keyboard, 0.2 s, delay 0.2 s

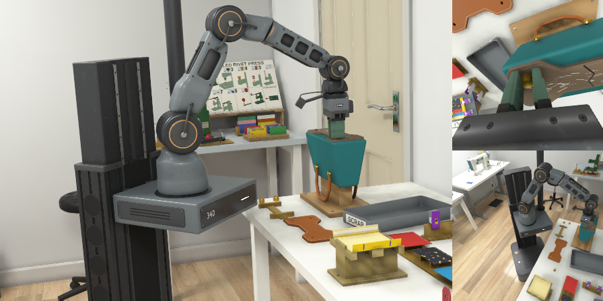R 302 304 1846, 1 100 1, -9 -1 100, 17. Base. Camera 543, -1 18 98, 100 6 0

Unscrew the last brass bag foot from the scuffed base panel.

> q26 x17
